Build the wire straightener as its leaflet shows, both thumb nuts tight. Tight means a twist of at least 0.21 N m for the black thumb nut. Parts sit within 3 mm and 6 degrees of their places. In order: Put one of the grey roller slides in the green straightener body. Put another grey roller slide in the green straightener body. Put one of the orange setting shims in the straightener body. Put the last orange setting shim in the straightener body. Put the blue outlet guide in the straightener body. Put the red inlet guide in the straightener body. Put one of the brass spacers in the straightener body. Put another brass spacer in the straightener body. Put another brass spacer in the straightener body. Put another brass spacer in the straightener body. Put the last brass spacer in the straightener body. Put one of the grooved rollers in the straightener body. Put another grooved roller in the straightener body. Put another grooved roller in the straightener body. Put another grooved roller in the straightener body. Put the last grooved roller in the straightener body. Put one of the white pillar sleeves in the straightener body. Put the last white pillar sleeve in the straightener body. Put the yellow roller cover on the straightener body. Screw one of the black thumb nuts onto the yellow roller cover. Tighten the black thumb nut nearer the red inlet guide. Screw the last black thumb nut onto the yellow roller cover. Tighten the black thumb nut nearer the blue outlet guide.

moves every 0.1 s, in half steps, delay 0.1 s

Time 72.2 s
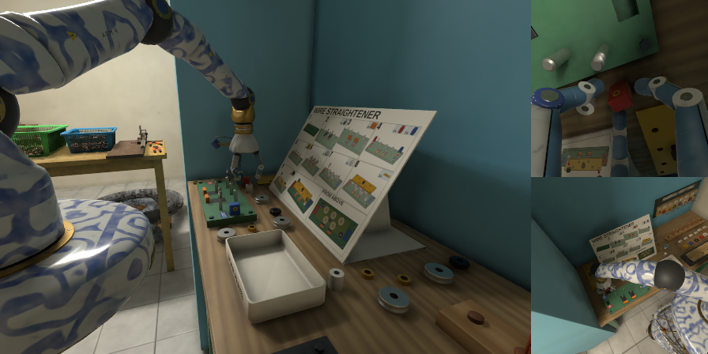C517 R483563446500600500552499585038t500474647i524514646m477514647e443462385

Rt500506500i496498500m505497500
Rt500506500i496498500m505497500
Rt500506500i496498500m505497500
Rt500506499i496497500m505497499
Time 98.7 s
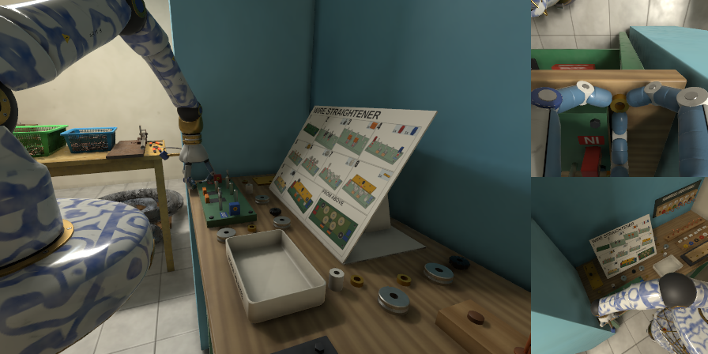C517 R441571449500600500519500598018t500483632i514508633m486508633e429458386

Rt500501499i498499498m502499498
Rt500502498i495497497m505497497
Ri495497497m505497497
Rt500502499
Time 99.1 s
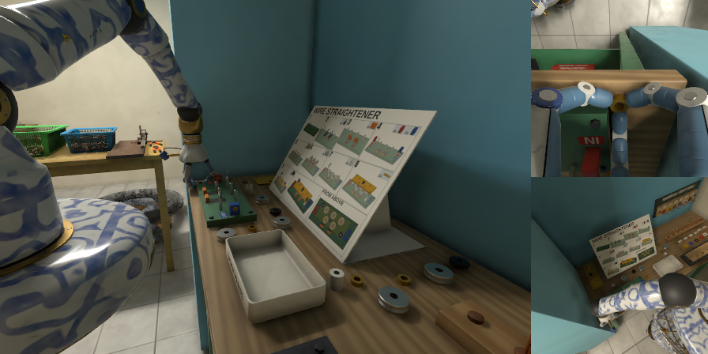C517 R441572449500600500519500598016t500483631i514508631m486508631e429458386

hold
Ri496498498
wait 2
R500478500
R505454497
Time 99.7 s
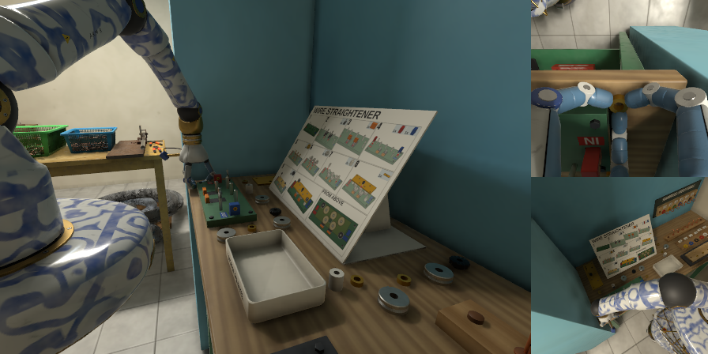C517 R441570449500600500519500598016t500483631i513508631m487508631e429457386

R512436486
R525432471500498500500
R542448452500488500500e514452460
R559470432498474500500
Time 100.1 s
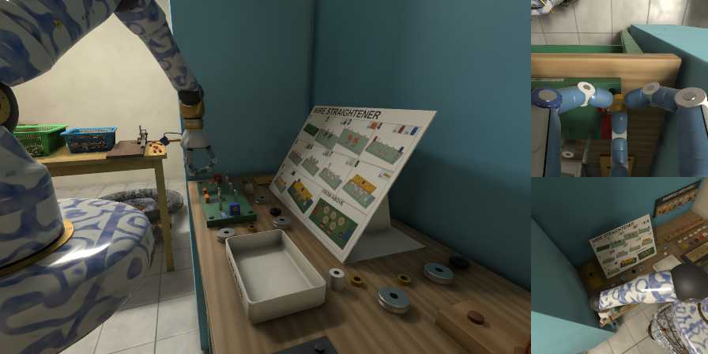C517 R447557443500600501515499599016t500483631i513508631m487508631e431447378

R571484420498458500500
R578490413498444500500
R579492411498436500500
R576494415498436500500
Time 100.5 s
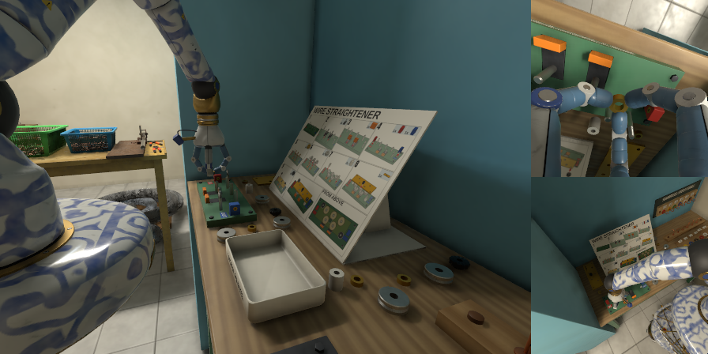C517 R463555425500600501475499597016t500483631i513508631m487507631e442439366

R572498416498440500500
R568500417498446500500
R551504435498462500500
R533506459500478498500
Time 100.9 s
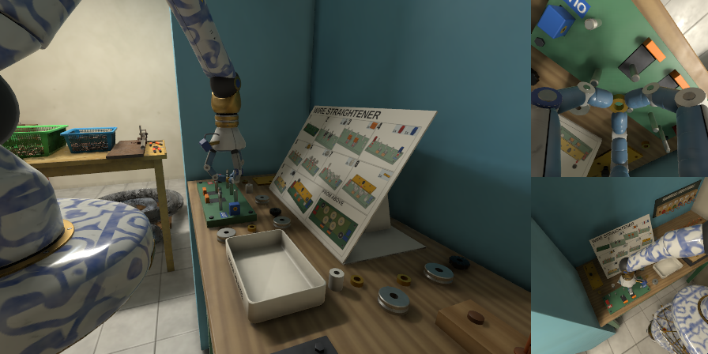C517 R476554409499600500442499582016t500483631i513507631m487507631e449435357

R515504480
R505500493498498500500
hold
hold
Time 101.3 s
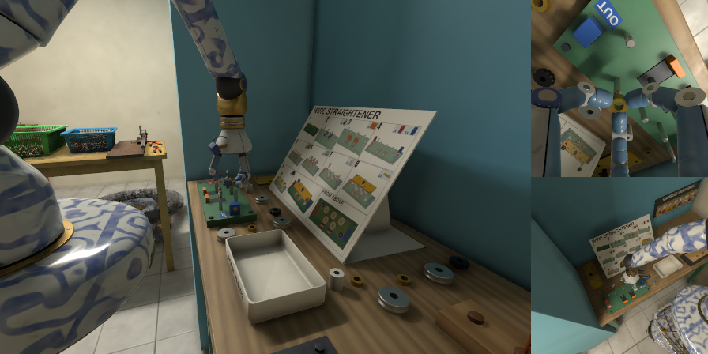C517 R479555405500600500437500577016t500483631i513508631m487507631e452435354

R500510498
R501518496
R502516498
R500510500
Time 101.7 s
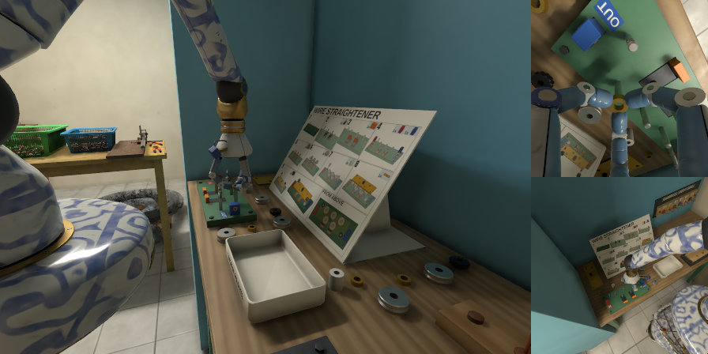C517 R480558405500600500437500578016t500483631i513508631m487507631e453436355

R500508500
R500506500i496497498m504498498
R500504500
hold
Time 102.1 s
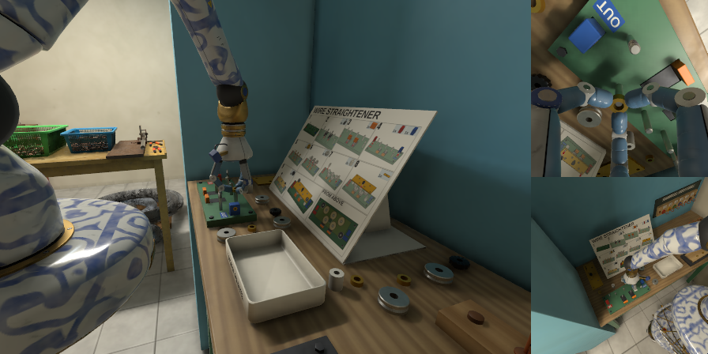C517 R480559405500600500437500578016t500483631i513507632m487507631e453437356

hold
hold
R500518500
R500534500
R500534500
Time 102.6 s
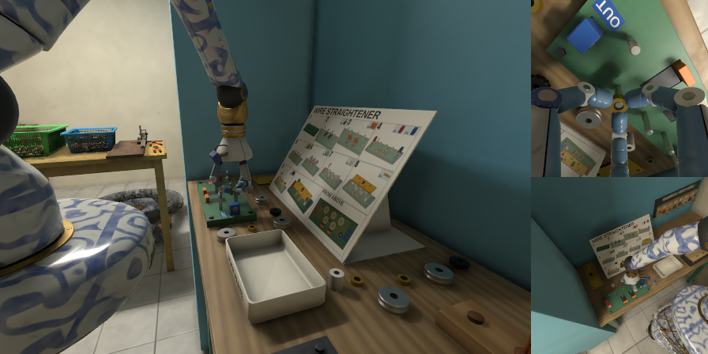C517 R480562405500600500437500578016t500483631i513507632m487507631e455439358

R500524500i497498499m503499499
R500514500t500501500i499499500m501500500
R500504500t500499500i501500500m499500500
Rt500498500i501501500m499501500
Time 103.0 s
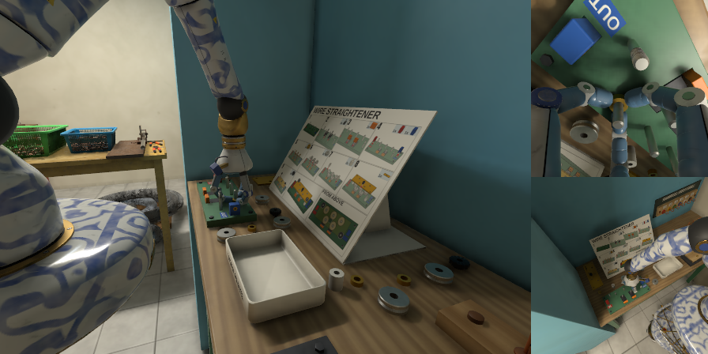C517 R480567405500600500437500578017t500483632i514507632m486508632e456441359

Ri502501499m498501499
Rt500497499i502501499m498501499
Rt500497500i502501500m498501500
Ri503502501m497502501
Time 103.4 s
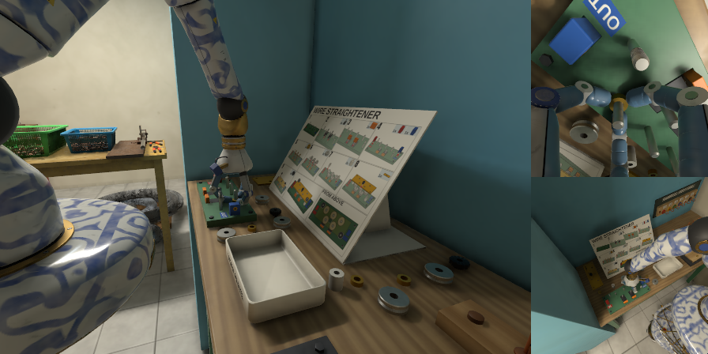C517 R480567405500600500437500578022t500480631i516508631m484509631e456440359

Rt500499501
Ri502502501
hold
hold
R500476500
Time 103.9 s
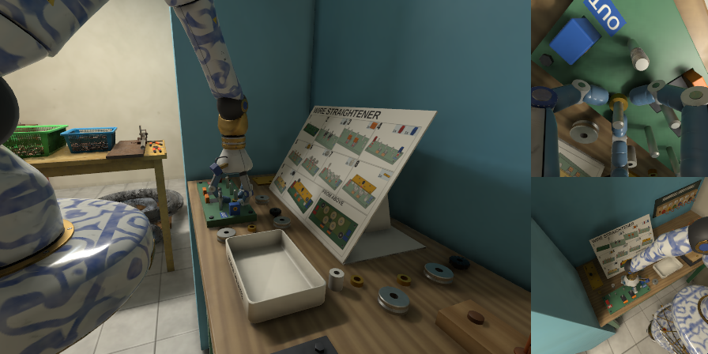C517 R480567405500600500437500578027t500478632i518510632m482510632e456440359

R500450502t500499500i502501500m498501500
R503432496
R510424487i501501500
R523432469
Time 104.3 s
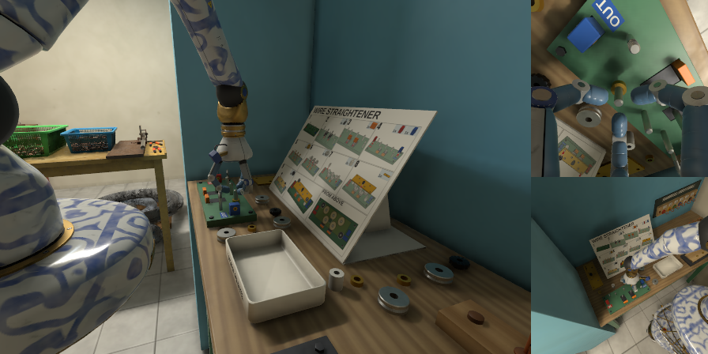C517 R480555404500600500437500578029t500478632i520511633m480511632e452434352

R536446451e486472459
R551468433498508500500e496480463
R563484419498516500500e508488461
R571496408500524500500
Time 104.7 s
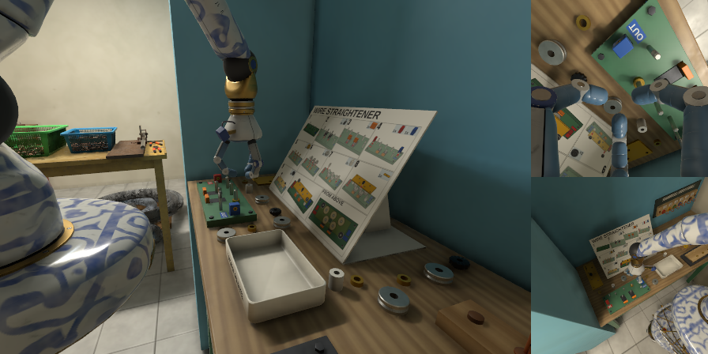C517 R489545392500600500440500580030t500477632i520511633m480511632e451429343

R574498404500528500500
R574500404498530500500
R574500404498534500500
R574500404500534500500
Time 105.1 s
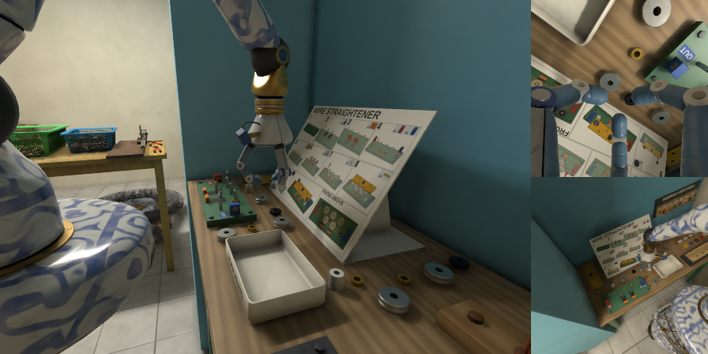C517 R506545372500600500459500591030t500477632i520511633m480511632e456429335

R572500404500534500500
R572500402498536500500
R572500404498534500500
R571502410500532498500
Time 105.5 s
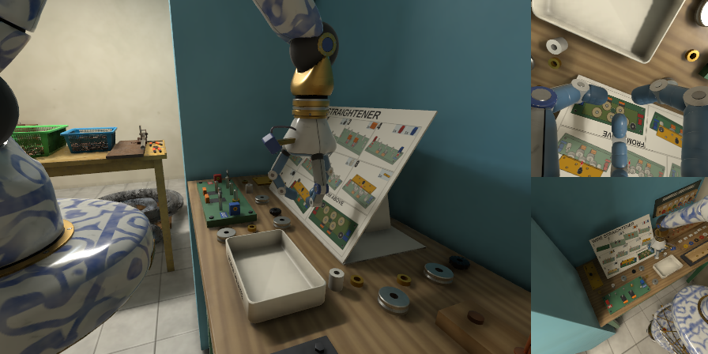C517 R522545350499600500485500599030t500477632i520511633m480511632e463431329

R564508417498528498500
R549528435498522500500
R536550453500518500500
R520554475500514498500
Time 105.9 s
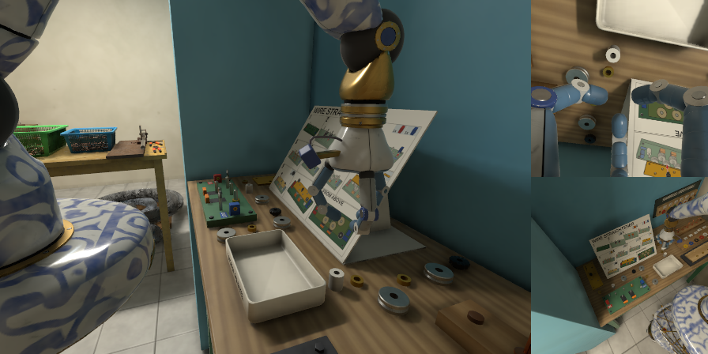C517 R534549334499600500505500600030t500477632i520511633m480511632e472438325

R505546493498508498500
R498526500498504498500
hold
R500498500
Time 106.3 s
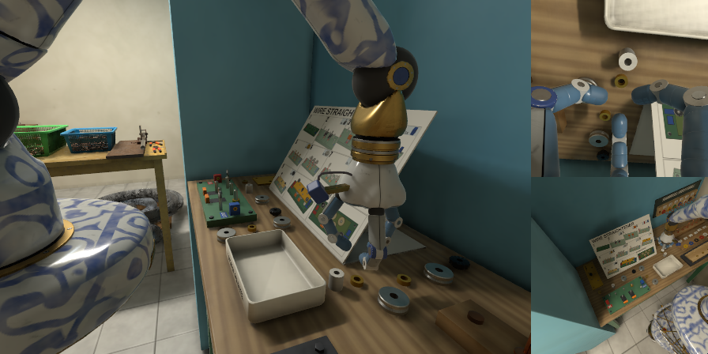C517 R536558332500600500510500599030t500477632i520511633m480511632e475440325

hold
hold
hold
R500520502e511510508
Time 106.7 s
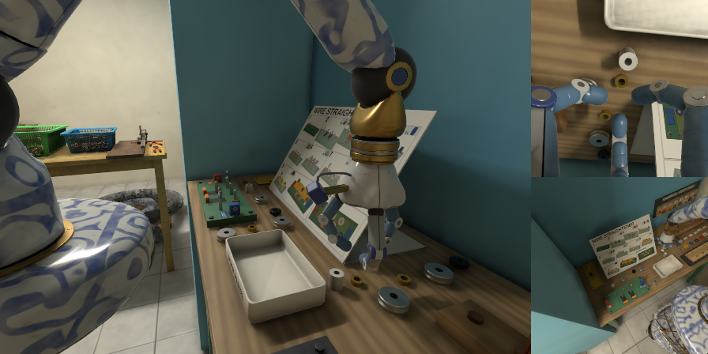C517 R536557332500600500510500599030t500477632i520511633m480511632e475440325

R500542502e521520509
R500550502502500500500e523526506
R500546502
R500542502
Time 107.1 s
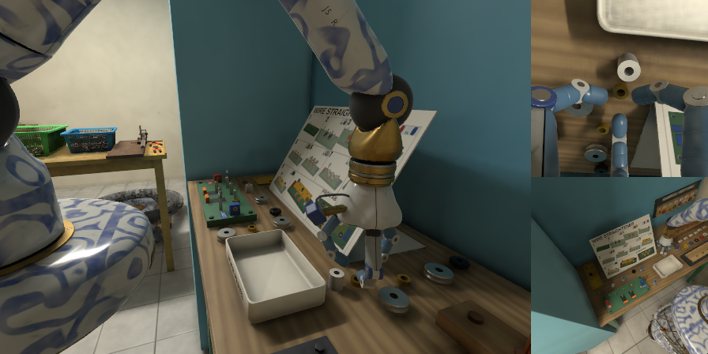C517 R536567332500600500510500599030t500477632i520511633m480511632e480445327

R500534502
R500518500
hold
Rt500505501i497498501m504498501
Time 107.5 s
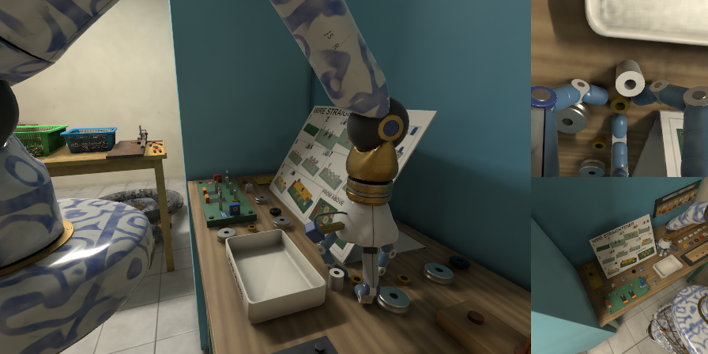C517 R536572333500600500510500599029t500478632i519511632m480511632e482448327

hold
Ri497498501
Rt500503500i496498500m504498500
Rt500503500i496498500m504498500
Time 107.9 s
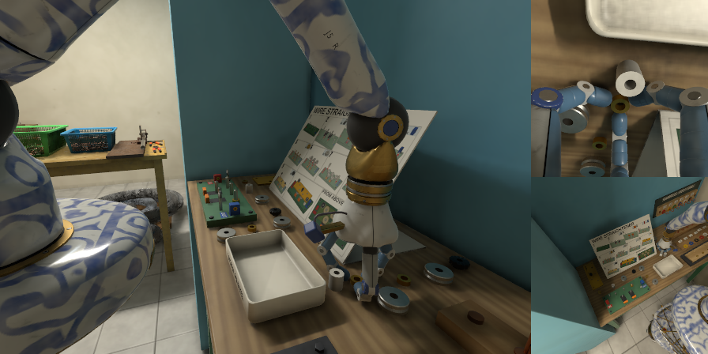C517 R536571332500600500510500599020t500483632i516509632m484509632e482448327

Ri496498500m504498500
Rt500499500i500499500m501500500
Rt500500499i497498498m503498498
Rt500502498i495497497m505497497
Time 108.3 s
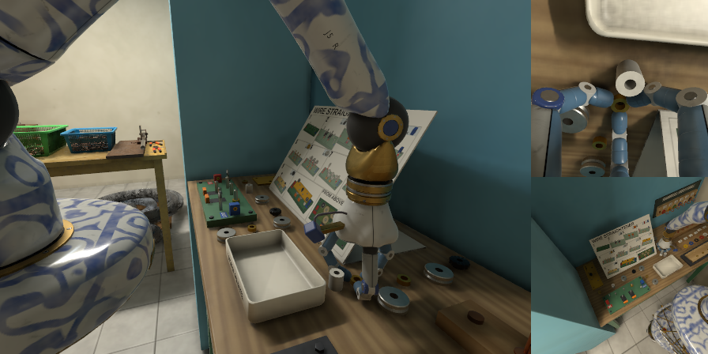C517 R536572333500600501510499599017t500484632i515508632m485508632e482448327

hold
Rt500503499
hold
hold
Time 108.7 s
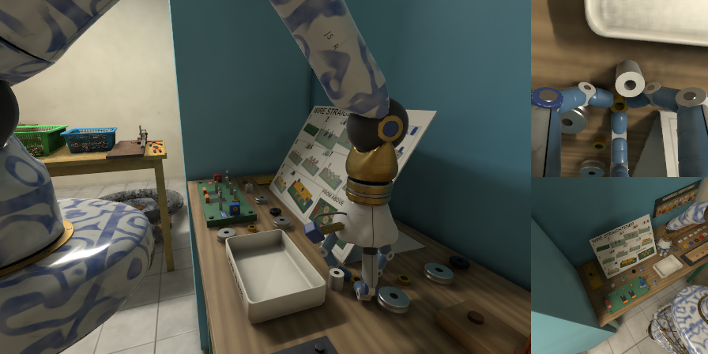C517 R536572333500600500510499599016t500484631i514508631m486507632e482448327

R500476500
R497448504
R482428511
R466422523
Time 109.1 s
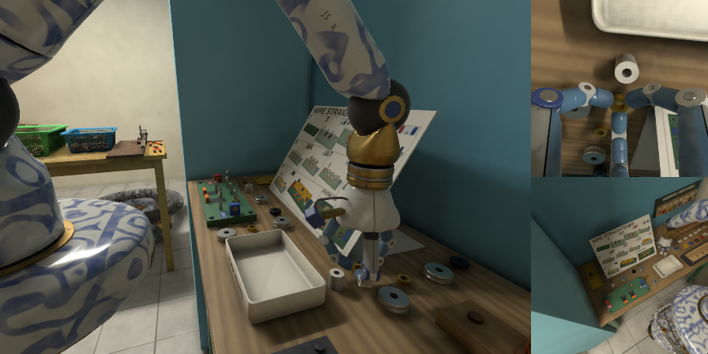C517 R534562334500600501510499599016t500484632i514508632m486507632e476442327

R444432546
R424450569
R421472591
R427492604
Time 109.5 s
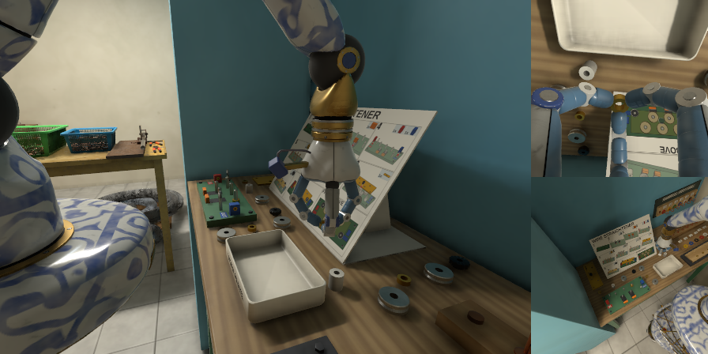C517 R520551348501600500510500599016t500484632i514508632m486507632e462432332

R434502611
R436504611
R436504611
R436506611
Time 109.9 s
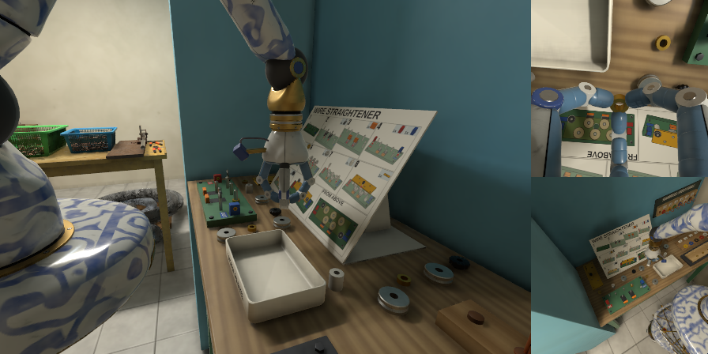C517 R506551372501600500510500599016t500484632i514508632m486507632e456431342

R436506611
R436506611e474512553
R436504610e473514555
R436504610e476518553
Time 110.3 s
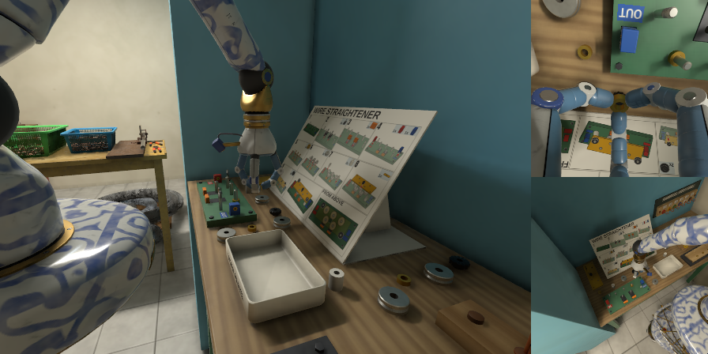C517 R491553396501600499510501599016t500484632i514508632m486507632e450434354

R436504611504500501500e476522553
R436506610
R437506606
R440504600
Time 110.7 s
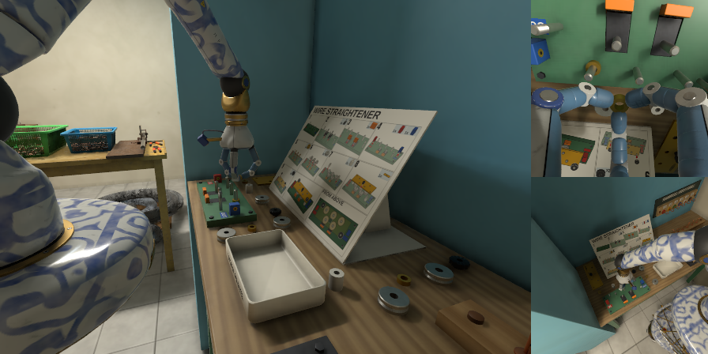C517 R477554421500600500511500599016t500484632i514508632m486507632e445440366

R455502578
R470502550
R486502524
hold
